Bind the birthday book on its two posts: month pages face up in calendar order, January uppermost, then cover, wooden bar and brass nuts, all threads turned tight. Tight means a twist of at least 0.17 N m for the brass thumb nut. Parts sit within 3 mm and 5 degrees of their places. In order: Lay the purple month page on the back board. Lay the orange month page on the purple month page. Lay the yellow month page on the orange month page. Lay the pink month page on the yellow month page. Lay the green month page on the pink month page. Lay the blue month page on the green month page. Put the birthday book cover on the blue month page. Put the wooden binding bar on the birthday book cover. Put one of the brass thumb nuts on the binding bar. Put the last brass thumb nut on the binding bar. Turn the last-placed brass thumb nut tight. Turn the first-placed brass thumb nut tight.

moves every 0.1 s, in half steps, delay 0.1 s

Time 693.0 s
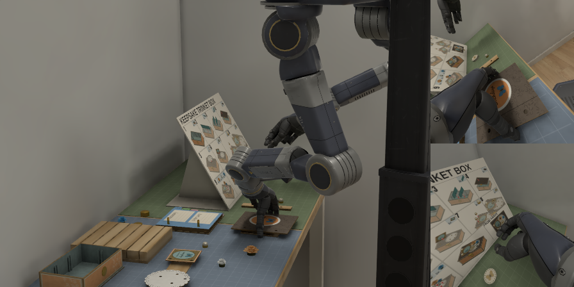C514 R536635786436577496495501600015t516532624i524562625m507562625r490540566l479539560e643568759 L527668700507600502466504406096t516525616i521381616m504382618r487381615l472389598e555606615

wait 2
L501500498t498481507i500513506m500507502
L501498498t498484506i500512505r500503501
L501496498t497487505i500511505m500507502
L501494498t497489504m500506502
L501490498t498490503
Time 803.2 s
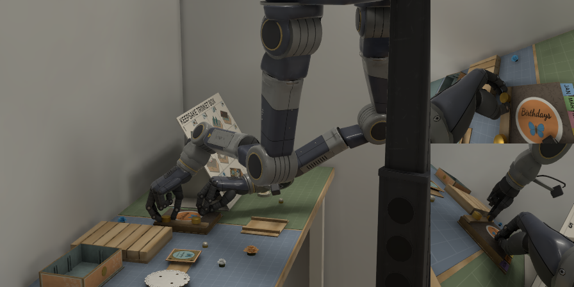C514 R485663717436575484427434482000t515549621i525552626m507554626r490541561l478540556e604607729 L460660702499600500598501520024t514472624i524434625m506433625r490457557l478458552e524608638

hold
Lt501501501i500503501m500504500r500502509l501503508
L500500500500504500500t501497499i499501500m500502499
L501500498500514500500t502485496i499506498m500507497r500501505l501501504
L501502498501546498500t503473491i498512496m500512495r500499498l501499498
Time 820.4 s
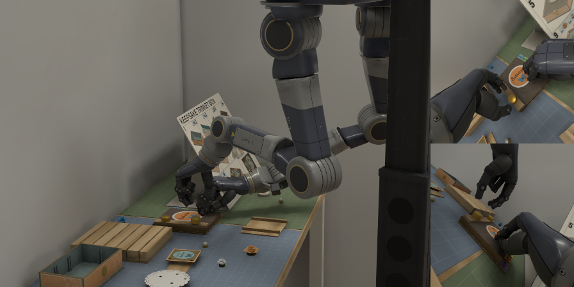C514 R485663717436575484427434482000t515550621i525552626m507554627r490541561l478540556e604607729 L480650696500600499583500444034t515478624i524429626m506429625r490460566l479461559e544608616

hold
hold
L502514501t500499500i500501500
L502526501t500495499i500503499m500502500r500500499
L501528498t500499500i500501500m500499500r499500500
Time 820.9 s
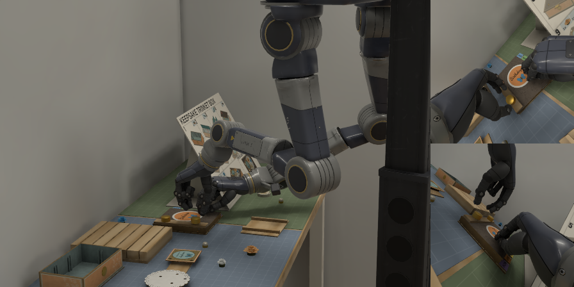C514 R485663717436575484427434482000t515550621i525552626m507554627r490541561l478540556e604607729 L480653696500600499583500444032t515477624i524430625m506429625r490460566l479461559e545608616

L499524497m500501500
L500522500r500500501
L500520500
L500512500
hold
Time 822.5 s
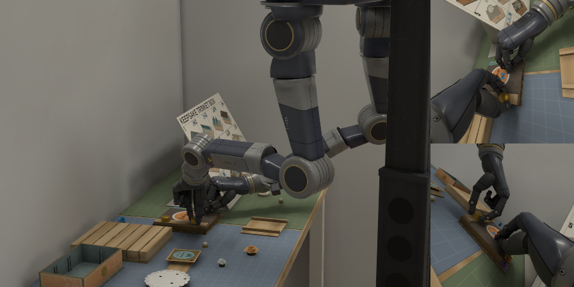C514 R485663717436575484427434482000t515550621i525552626m507554627r490541561l478540556e604607729 L480659695500600499511499401017t517468624i523437625m506436624r490460563l479460557e539610622

L499498502500604500500t500481494r500500497l501499498
L498498504501606498500t499482494r500500497l500500498
L498498504501606498500t499483495i498507498m500507498r500500497l500500498
L499496502500606500500t499485495i498506498m500505498l500500498
L499496502500606500500t499487496i499505499m500504499r500499498l500499498
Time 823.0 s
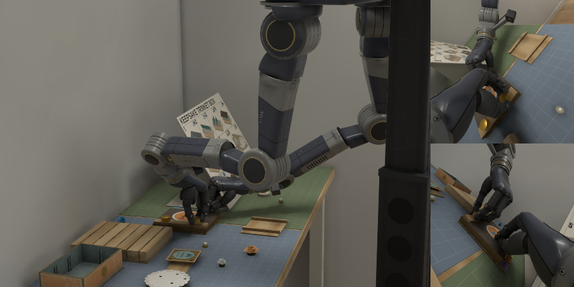C514 R485663717436575484427434482000t515550621i525552626m507554627r490541561l478540556e604607729 L479659695500600500423500437017t517469624i524438625m506437624r490460559l479460553e515607635

L498498504498606499500t498489497i499504499m500503499r500499498l500499498
L500498504497606501500t498490497
L501498503499606502500t497491497i499504499m500502499r500499499l500499499
L501498503500584500500t497492498
L501498503498540499500i499504499r499499499
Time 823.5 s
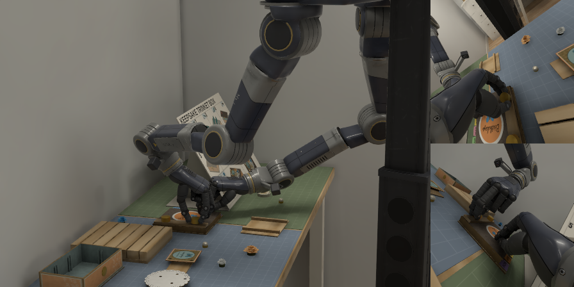C514 R485663717436575484427434482000t515550621i525552626m507554627r490541561l478540556e604607729 L479659696500600500403500525018t517470624i524437625m506436625r490459557l478458551e499597648

Lr499499499
L500498500499502502500t496491497r499499499
hold
L501498503t496492498r500499499
L501498503499498502500t499496499i500502499m500502499r500499500
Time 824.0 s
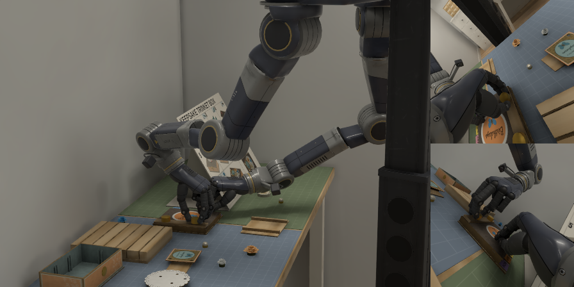C514 R485663717436575484427434482000t515550621i525552626m507554627r490541561l478540556e604607729 L479659696501600500404501529018t516469624i524437626m507436625r490458556l478458551e499597649

L502498501499494502500t501500500i500501500m500501500r500501500
L500498500499470502500t501502500i500499500m500499500r500501500
L498500499499432502500t500503500i499497500m500497500
L497502496499406502500
L498502495500398500500i500499500m500499500
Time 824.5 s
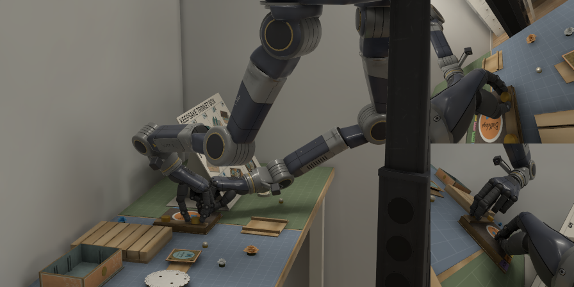C514 R485663717436575484427434482000t515550621i525552626m507554627r490541561l478540556e604607729 L479659696500600500401500484025t517473624i524433626m507433625r490459556l478458551e504601643

L498500495500396500500
L500500496499398502500
L502500496499398502500
L501500498500398500500
L501500498500398500500
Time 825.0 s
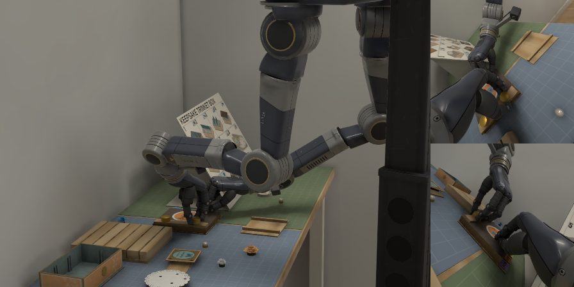C514 R485663717436575484427434482000t515550621i525552626m507554627r490541561l478540556e604607729 L479659695500600499459500409025t517473624i524433626m507433625r490459556l478458551e526609630

L503500499500398500500
L503500499502402501500i499501499
L502500501501412503500
L500500500499418502500
L500500500500422500500
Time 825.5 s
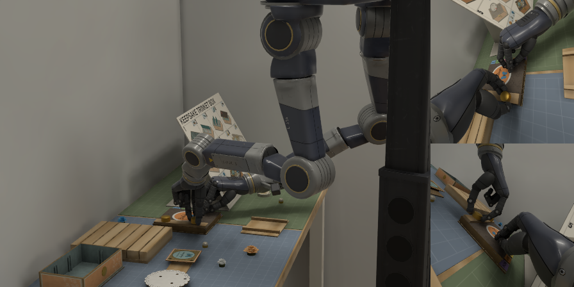C514 R485663717436575484427434482000t515550621i525552626m507554627r490541561l478540556e604607729 L479659695500600499545499411025t517473624i524432625m507433625r490459556l478458551e544609618

L502502501500424500500i500502500
L502500501500426500500
L499500502500424500500
L499500502500422500500
L500500500502418501500
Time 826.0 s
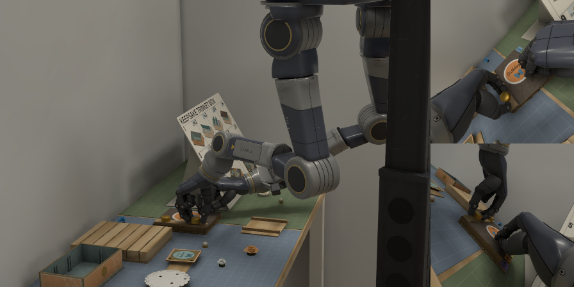C514 R485663717436575484427434482000t515550621i525552626m507554627r490541561l478540556e604607729 L480659695501600499593499463025t517473624i524434625m507433625r490459556l478458551e542609617

L498500499499410502500
L497500501500402500500i500500501
L497500501500398500500i500499500
L497500501500396500500t499500500r500501504l500500502
L497498501500396500500l500500503
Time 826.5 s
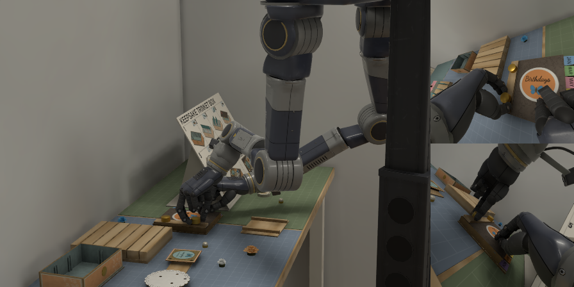C514 R485663717436575484427434482000t515550621i525552626m507554627r490541561l478540556e604607729 L479659696499600500586501551025t517474624i524433625m507433625r490459557l478458552e523609633

L500498500499416497500i500499500r500501503
L502500501499458497500r500500502
Ll500501501
L502500496501498498500r500500502l500500502
L501500498t499500500r500500503l501502503
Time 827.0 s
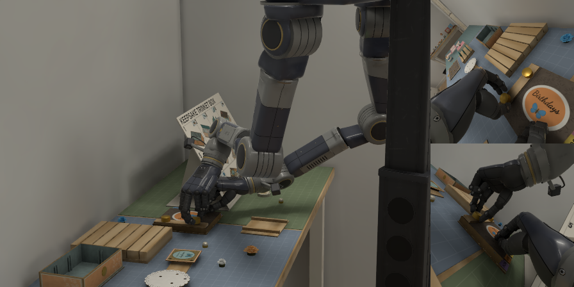C514 R485663717436575484427434482000t515550621i525552626m507554627r490541561l478540556e604607729 L479659696499600500560501580026t516474624i524433625m507433625r490460562l478459555e518606643

Lr500500502l501502503
L500500500500502500500t499499500i500501500r500500504l501502504
L499502502500506500500t500491498i500504499m500504499r500500502l500501502
L499502502500526500500t502480494i499510497m499509497r500499499l500500499
L500500500501564498500t501500500i500501500m500501500r500500501l500500501
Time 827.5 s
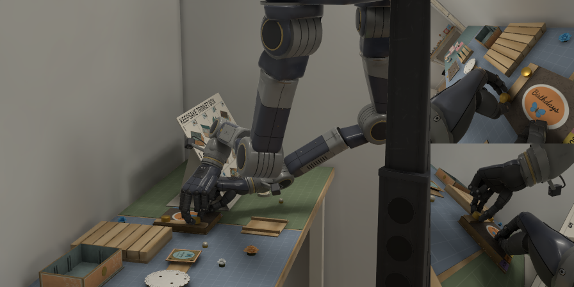C514 R485663717436575484427434482000t515550621i525552626m507554627r490541561l478540556e604607729 L479659696500600500567500574018t515469624i523437624m506435625r490460565l478461559e519606642

L499500497501592498500t501489497i499503499m500505498r500500499l501500500
L500500496500602500500t501477492i499509498m500511496r500500498l501499498
L502500496499602502500t501469487i498513495m499513494
L500500496502598501500t500472488i498512496r500500497l501500497
L498500495502592501500t499475490m500513495r500500497l500500498
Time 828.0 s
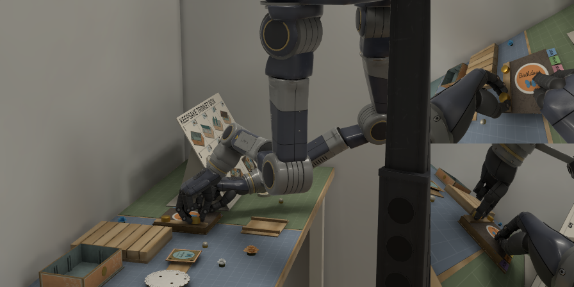C514 R485663717436575484427434482000t515550621i525552626m507554627r490541561l478540556e604607729 L480659696501600500600499491015t518467623i523438624m505436624r490459562l479460556e536610621

L497498496500584500500t498478492i499510497m500512496l500500498
L496498495500578500500t498480493m500511496r500500497l500500498
L496500495502576501500t497482494i499508498m500509496l500499498
L496500495502574501500t496486495i499506498m500507497r500499497l500499498
L495500497502572501500t496489497i499504499m500506498l500499498
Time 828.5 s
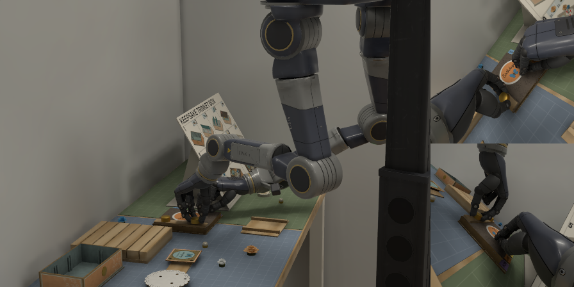C514 R485663717436575484427434482000t515550621i525552626m507554627r490541561l478540556e603607729 L480659696500600499566499425016t517468624i524438625m506436625r490459558l479459553e546608616

L493500496500576500500t496491497i499504499
L493498496500582500500t496490497m500506498r500499499l500499499
L494500499501588498500
L493500501501596498500r499499499
L493498501501600498500
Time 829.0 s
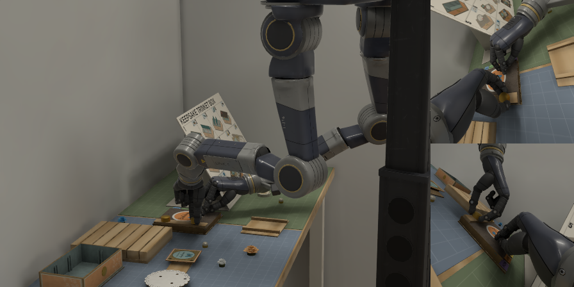C514 R485663717436575484427434482000t515550621i525552626m507554627r490541561l478540556e603607728 L479659695499600499482499402017t516469624i524437625m506436625r490458556l478458551e535610625

L493498501501602498500
L494498503501604498500
L494498503501604498500
L495498504501604498500
L495498504499602497500
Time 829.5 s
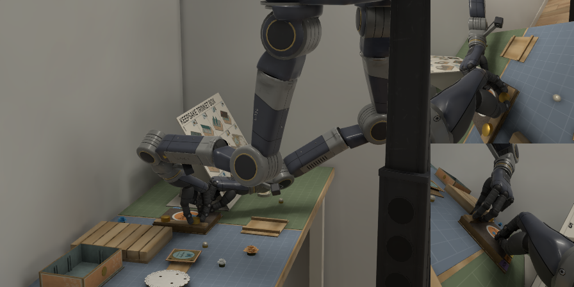C514 R485663717436575484427434482000t515550621i525552626m507554627r490541561l478540556e604607728 L479659695499600500412499452017t516468624i524437625m506435625r490458556l478458551e511605638

L497498505499602497500
L497498505501604498500
L499498506500588500500
L500498504498546499500
hold
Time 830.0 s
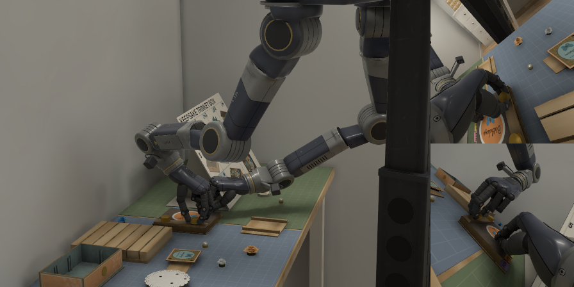C514 R485663717436575484427434482000t515550621i525552626m507554627r490541561l478540556e604607728 L478659695500600500404500528017t515468624i524437625m506435625r490458556l478458551e499597649

hold
L501498503500496500500t497491498r500499500
L501498503500486500500t499496499i500502500m500503499
L501498503500450500500t501500500i500499500m500499500r500501500
L501498503500416500500t501502500i500498500m500498500r500501500
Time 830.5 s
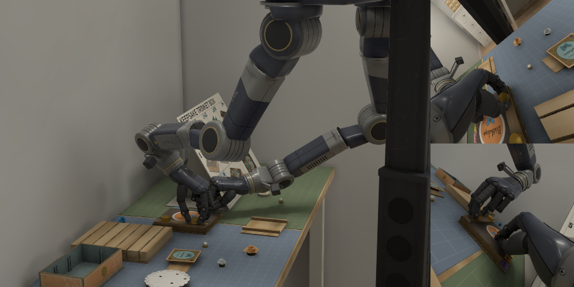C514 R485663717436575484427434482000t515550621i525552626m507554627r490541561l478540556e604607729 L478659696499600500401499512019t514469624i524436625m506434626r490458556l478458551e500598646

L501498498501400498500t501502500i500498500m500498500
L501498498501396498500
L501500498500396500500t500501500
L503500499499398502500
L503500499500398500500
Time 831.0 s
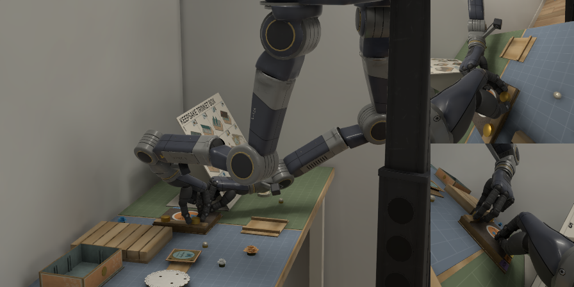C514 R485663717436575484427434482000t515550621i525552626m507554627r490541561l478540556e604607729 L479659695500600499434499424023t515471624i525434625m506432626r490458556l478458551e519608634

L503500499500398500500
L501500498500398500500
L501500498501400503500
L502500501501408503500
L502500501500414500500
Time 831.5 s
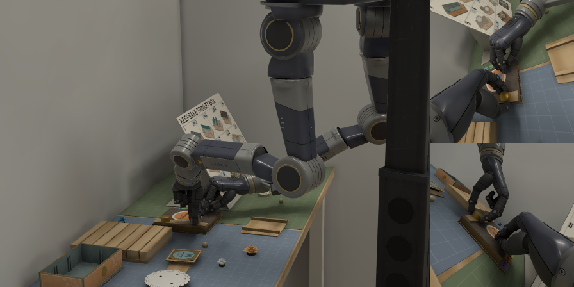C514 R485663717436575484427434482000t515550621i525552626m507554627r490541561l478540556e604607729 L479659695500600499531499405023t515471624i525433625m506432626r490458556l478458551e541609620

L502500501500418500500i499501499
L502500501500424500500
L501500503500426500500
L499500502500426500500
L500500500500424500500
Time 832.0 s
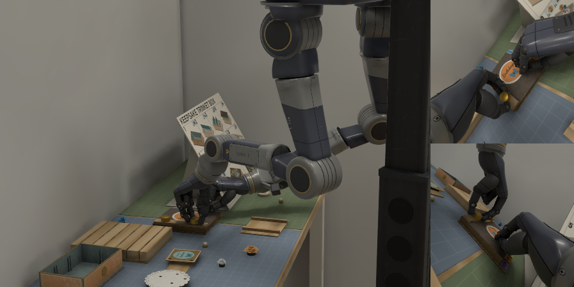C514 R485663717436575484427434482000t515550621i525552626m507554627r490541561l478540556e604607729 L479659695501600499582499443023t515471624i524434625m506432626r490458556l478458551e544608616

L500500500499422502500
L497500501499414502500
L497500501502404501500
L497498501502400501500
L497498501500398500500e413490581
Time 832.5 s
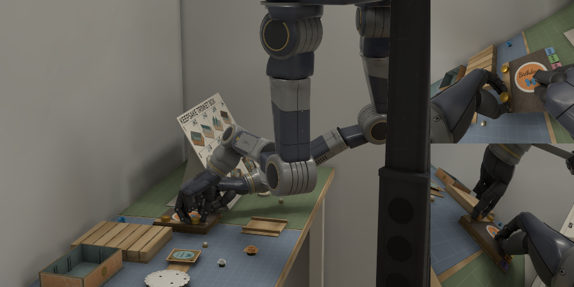C514 R485663717436575484427434482000t515550621i525552626m507554627r490541561l478540556e604607729 L479659696500600500597500524024t515472624i524434625m506432626r490458556l478458551e529610626

L499500502498396499500
L498500499498400499500r500500501l500501501
L502498501499436497500
L503500499499476497500
Li500499501r500500501l501500501
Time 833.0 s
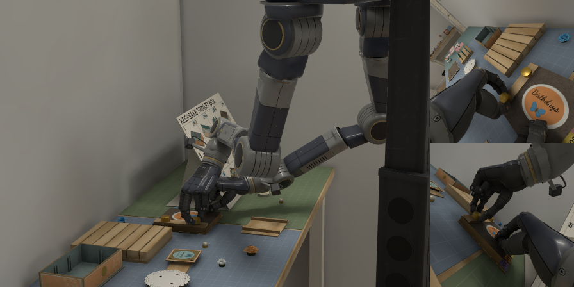C514 R485663717436575484427434482000t515550621i525552626m507554627r490541561l478540556e604607728 L479659696499600499560501580024t515472624i524434625m506432626r490458557l478459552e517605643

L501500498501500498500t500501500r500500502l501500502
L500500500
Lt500497500i500503500m500504500r500501508l501502507
L497502501500504500500i500502499m500503499l501502506
L497502501500512500500t501486496i499507498m500507497r500501503l500501502
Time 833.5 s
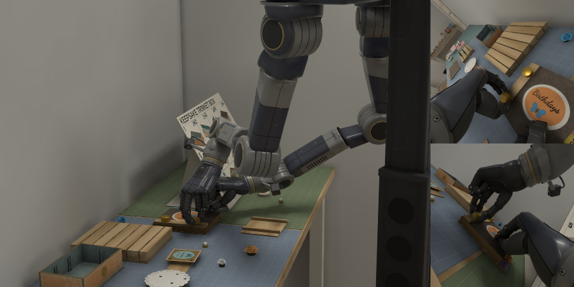C514 R485663717436575484427434482000t515550621i525552626m507554627r490541561l478540556e604607728 L479659696500600499561501579021t515471624i524435625m506435625r490459565l479461559e517605643

L499500497501544498500t503476492i498511497m500511496r500500497l500500497
L499500497501580498500t503476491i498511497m500511496r500500497l501500497
L500500496502600501500r500500497l501499497
L500498496502604501500t500479492i499508497m499508496r500500497
L499498497500600500500t499481493i499507498m499507497l500499498
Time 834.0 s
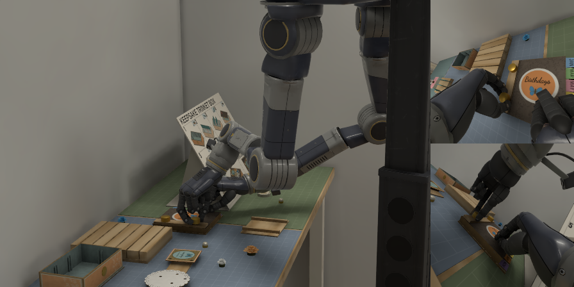C514 R485663717436575484427434482000t515550621i525552626m507554627r490541561l478540556e604607728 L479660696501600500600499510016t518468624i523438625m506437624r490460560l479460555e529609626

L499498497500596500500t498484495i499506498m500506498r500499497l500500498
L497498496502588501500t497485495m500505498l500499498
L497498496501580503500t497486495i500505498r500499497l500499498
L497498496501576503500m500505498
L496498495502574501500r500499498l500499499
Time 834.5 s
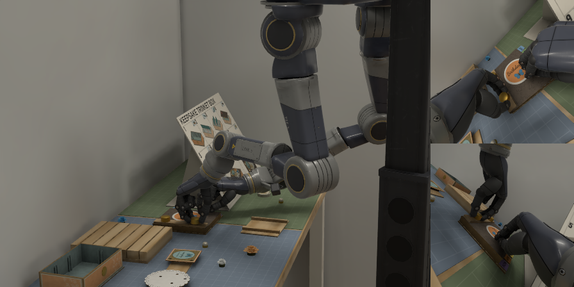C514 R485663717436575484427434482000t515550621i525552626m507554627r490541561l478540556e603607728 L479660696501600499581499442017t516468624i524437624m506436624r490459557l478459552e545608617

L495498497502572501500t498484495i499507498m500507498l500499499
L495498497502574501500t498483494i498508498m500508497r499499499
L495498497503580499500t498481494i498509498m500509497
L494498499501584498500
L494496499500592500500t497483494r500499500
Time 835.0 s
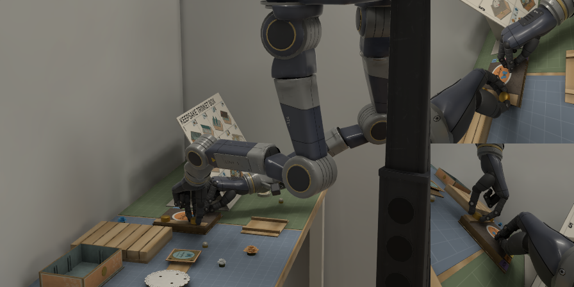C514 R485663717436575484427434482000t515550621i525552626m507554627r490541561l478540556e603607728 L479660695500600499521499402016t516468624i524437625m506436625r489458556l478458551e541609621

L494498499502598501500t497484494m500508497
L495498502503602499500t497487496i499507498m500507498
L495496502501604498500t497488496m500506498
L495496502501604498500t497489496i499506498m500505498
L495496502500604500500t497490497i499505499
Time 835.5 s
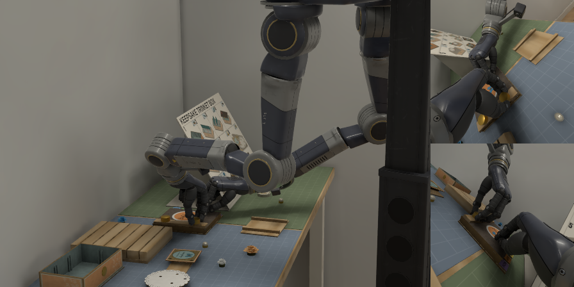C514 R485663717436575484427434482000t515550621i525552626m507554627r490541561l478540556e604607728 L479660695500600500432500427017t515468624i524437625m507436625r490457556l478458551e518607633

L496496503500604500500
L496496503500604500500t498489497i499506498
L496498503498604499500
L498498504498602499500t498490497
L499496502501572498500
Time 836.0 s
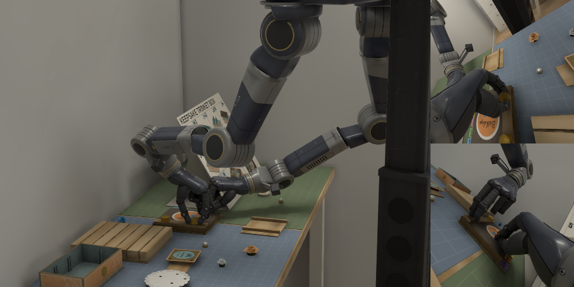C514 R485663717436575484427434482000t515550621i525552626m507554627r490541561l478540556e604607728 L478660696500600499401500516017t514468624i524437625m507435625r490457556l478458551e499597647

L499496502501530498500
L500496500500508500500
hold
Lt499490497
L499496502500496500500t500495499i500502499m500503499
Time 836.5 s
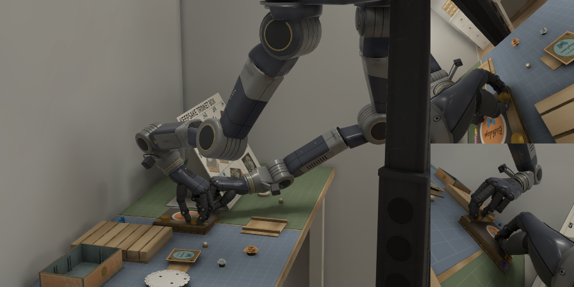C514 R485663717436575484427434482000t515550621i525552626m507554627r490541561l478540556e604607728 L478660696500600500404500529017t514468624i524437625m507435625r490457556l478458551e497596648

L499498502500492500500t500501500i500499500m500499500
L502498501500464500500t500502500i500498500m500498500
L502498501500424500500t500502500i500498500m500498500
L501500498500402500500
L502500496500398500500t500501500m500501500
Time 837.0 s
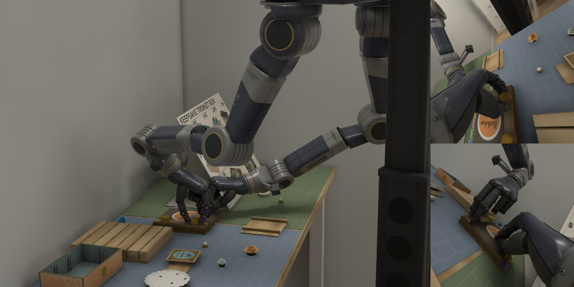C514 R485663717436575484427434482000t515550621i525552626m507554627r490541561l478540556e604607728 L478659696500600500402500480023t514471624i524433625m507432625r490457556l478458551e504601642

L502500496500398500500i499501500
L501500498500398500500
L503500499499398502500
L503500499499398502500
L503500499500398500500
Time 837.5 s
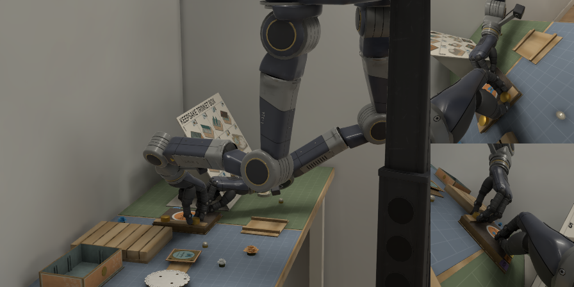C514 R485663717436575484427434482000t515550621i525552626m507554627r490541561l478540556e604607728 L479659696500600499463499407023t514471624i524434625m507433625r490457556l478458551e527609629

L503500499500398500500
L503500499500404500500
L502500501501412503500
L502500501501418503500
L502500501500424500500
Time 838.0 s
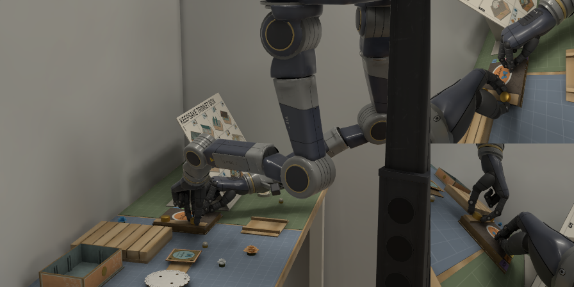C514 R485663717436575484427434482000t515550621i525552626m507554627r490541561l478540556e603607728 L479659695500600499548499412023t514471624i524434625m507433625r490457556l478458551e544608618

L502500501500426500500
L502502501500426500500
L501500503500424500500i501500500
L499500502500422500500
L498500499500416500500
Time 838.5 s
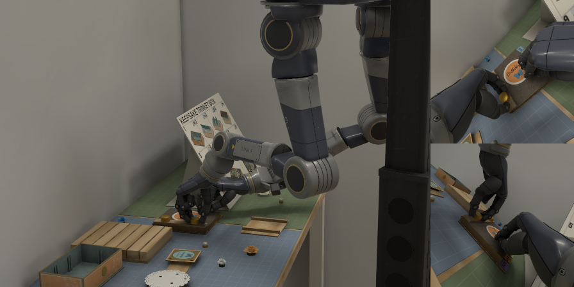C514 R485663717436575484427434482000t515550621i525552626m507554627r490541561l478540556e603607728 L479660696501600499594499465023t514471624i524434625m507433625r490457556l478458551e542609617

L498500499499408502500
L497500501499402502500i499500500
L497498501500398500500t500501500
L497498501500396500500t501501500r500501502l500501501e419484586
L499500502500396500500t501501500
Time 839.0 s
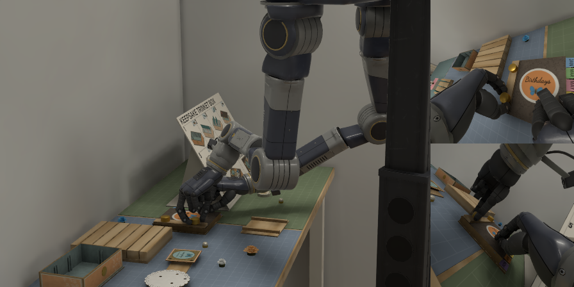C514 R485663717436575484427434482000t515550621i525552626m507554627r490541561l478540556e603607728 L479659696499600500584501554024t514472624i524434625m507433625r490457556l478458551e521608635

L500500500499424497500l500500501
L503498499499466497500r500500502l501500501
L503500499i500499500r500502503l500500501
L501500498501498498500m500499500r500502504l501503504
L500500500i500501500m500501500r500501505l501502507
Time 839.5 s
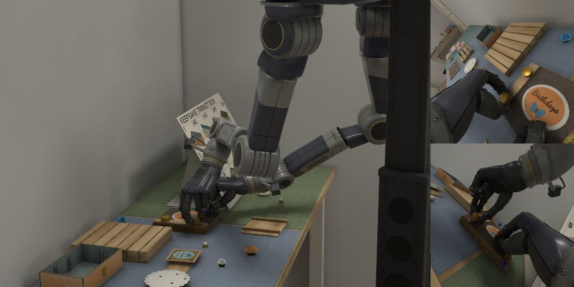C514 R485663717436575484427434482000t515550621i525552626m507554627r490541561l478540556e604607728 L479659696499600499560501580025t515473624i524433625m507433625r490460561l478460554e516605643

L500500500501502498500t501499500i500501500r500500505
L499500497500508500500t501490498i500505499m499505499r500500502l500500502
L499500497500534500500t502478493i499510497m499510496r500500498l500499498
L499502497500572500500t504469487i498515495m499515493l501500497
L500502496500596500500t503473489i498512496m500513494r500500497l501499497
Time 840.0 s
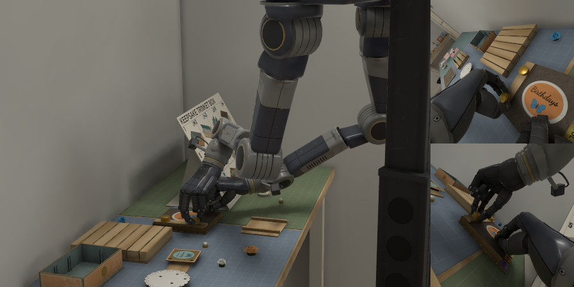C514 R485663717436575484427434482000t515550621i525552626m507554627r490541561l478540556e604607728 L479660696500600500580500560016t516468623i524438624m506436624r490460563l479461557e520608636

L500500496500602500500r500500497
L500498496500600500500t500475490m500512495l501499498
L499500497500598500500t499477491i498510497m499511496r500499497l500500498
L499500497502592501500t498480493i498509497m499510496l500500498
L500500496502582501500t498482494i499508498m500508497r500499497l500500498
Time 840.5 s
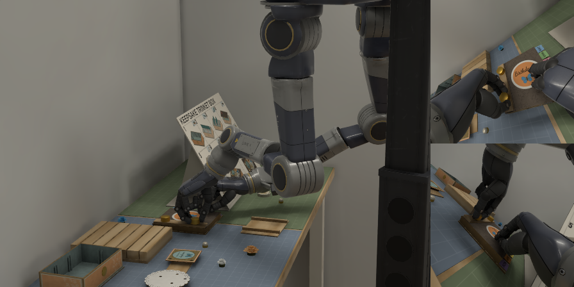C514 R485663717436575484427434482000t515550621i525552626m507554627r490541561l478540556e603607728 L479660696501600499596499471016t517468623i523437625m505437624r490459559l479460554e541609618

L497500496502576501500t498484495i499508498l500499498
L497500496502574501500t497485495i499507498m500508497r500499498
L497500496502572501500t497486496m500507498l500499499
L496500495500572500500t497487496i499506498m500506498r500499499
L495500497500578500500
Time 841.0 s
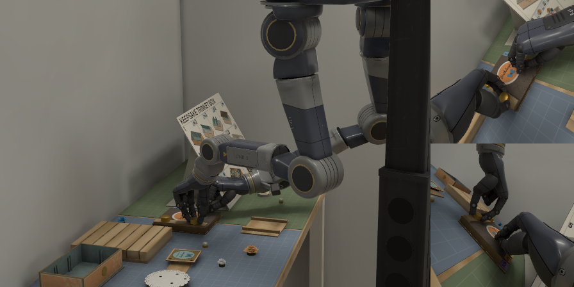C514 R485663717436575484427434482000t515550621i525552626m507554627r490541561l478540556e603607728 L479660695501600499548499412017t516468624i524437625m506436625r490458556l478459551e545608618

L495500497502584501500t497488496
L495500497502588501500
L496500500501596498500
L496498500501602498500
L496498500501604498500t498487496m500508497
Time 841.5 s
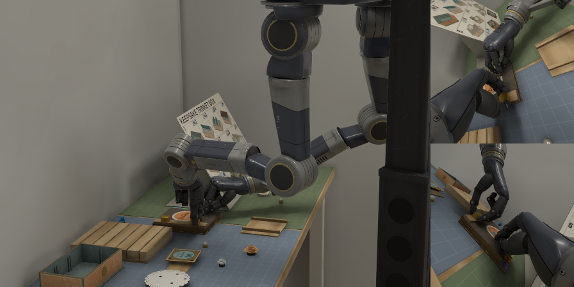C514 R485663717436575484427434482000t515550621i525552626m507554627r490541561l478540556e603607728 L479660695500600499471499404017t515468623i524437625m506436625r490458556l478458551e529609627

L495498502501604498500
L496498503501604498500
L496498503501604498500
L498498504501604498500
L498498504500604500500
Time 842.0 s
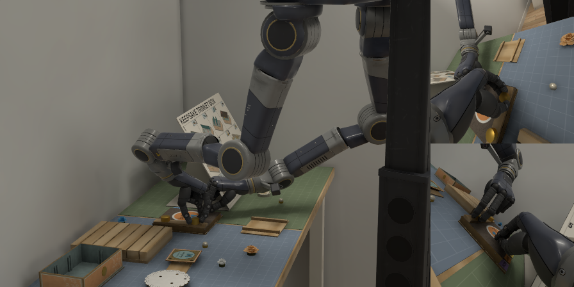C514 R485663717436575484427434482000t515550621i525552626m507554627r490541561l478540556e604607728 L478660695500600500404500472017t515468623i524437625m506436625r490458556l478459551e505602640

L499498502500604500500
L499498502498584499500
L501498503498542499500
hold
L500498500
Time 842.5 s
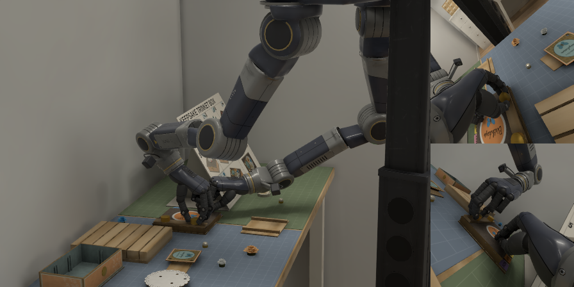C514 R485663717436575484427434482000t515550621i525552626m507554627r490541561l478540556e604607728 L478660696499600499404500529017t515468623i524437625m506435625r490458556l478458551e497596648

hold
L500498500501498498500t499492498i499504499m500505498
L501498503500494500500t500499500i500501500m500501500
L501500503500474500500t500501500i500499500m500499500
L501500503500436500500t500502500i500498500m500498500
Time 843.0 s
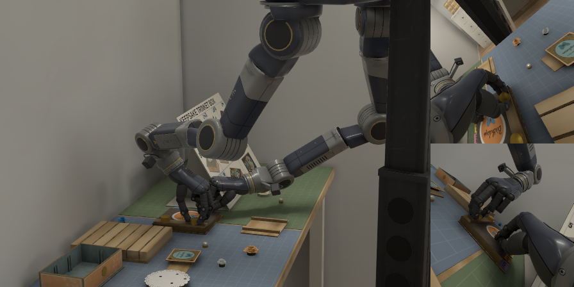C514 R485663718436575484427434482000t515550621i525552626m507554627r490541561l478540556e604607728 L478660696500600499402500521020t515469624i524436625m506434626r490458556l478458551e498597647

L502500501500408500500
L501500498500398500500
L501500498502396501500
L501500498502398501500
L501500498500398500500
